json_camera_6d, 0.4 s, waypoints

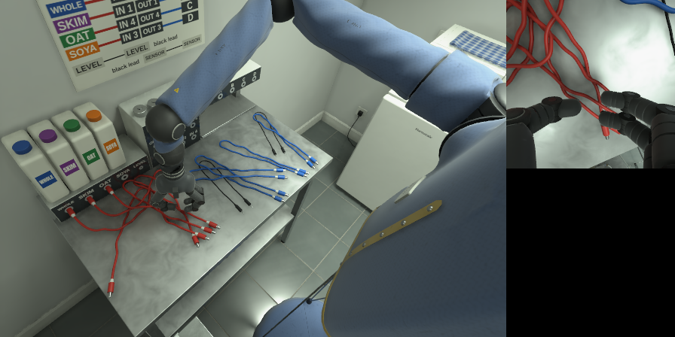R -236 127 943, -9 65 75, 98 -9 19, 24, tips 0 -24 159, 15 22 160, -15 22 160. Base. Camera 898, 10 -63 -77
{"arm": {"position": [-0.236, 0.127, 0.943], "rotation": [-0.194, -0.751, 0.631, 0.977, -0.091, 0.193], "gripper": 0.024, "thumb": [0.000, -0.024, 0.159], "index": [0.015, 0.022, 0.160], "middle": [-0.015, 0.022, 0.160]}, "base": [0.000, 0.000, 0.000]}

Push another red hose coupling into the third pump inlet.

{"arm": {"position": [-0.187, 0.144, 0.948], "rotation": [-0.719, -0.575, 0.391, 0.689, -0.518, 0.506], "gripper": 0.025, "thumb": [0.000, -0.024, 0.159], "index": [0.015, 0.023, 0.161], "middle": [-0.015, 0.022, 0.160]}, "base": [0.000, 0.000, 0.001]}
